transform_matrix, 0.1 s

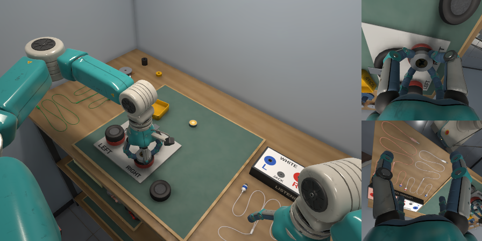R 457 -155 977, 0 0 -100, 0 100 0, 126, tips 0 -73 123, 72 0 123, 0 72 123, -72 0 123. L 393 259 859, 0 0 -100, -31 -95 0, 39, tips 0 26 122, 26 0 123, 0 -27 123, -26 0 122. Base. Camera 196 -171 1458, 43 57 -70, 82 -57 5
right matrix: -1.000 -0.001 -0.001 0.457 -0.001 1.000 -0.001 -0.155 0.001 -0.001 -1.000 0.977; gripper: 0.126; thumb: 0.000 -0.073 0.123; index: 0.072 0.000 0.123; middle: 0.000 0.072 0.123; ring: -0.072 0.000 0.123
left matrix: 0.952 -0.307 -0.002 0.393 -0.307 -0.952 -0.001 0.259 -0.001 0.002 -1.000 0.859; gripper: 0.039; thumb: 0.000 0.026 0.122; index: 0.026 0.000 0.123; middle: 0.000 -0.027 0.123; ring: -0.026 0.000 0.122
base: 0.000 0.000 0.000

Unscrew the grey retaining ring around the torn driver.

right matrix: -1.000 -0.001 0.000 0.457 -0.001 1.000 0.000 -0.155 0.000 0.000 -1.000 0.977
left matrix: 0.987 0.159 -0.002 0.393 0.159 -0.987 -0.002 0.258 -0.002 0.002 -1.000 0.862; gripper: 0.024; thumb: 0.000 0.005 0.111; index: -0.004 0.000 0.106; middle: 0.000 0.003 0.107; ring: 0.003 0.000 0.107
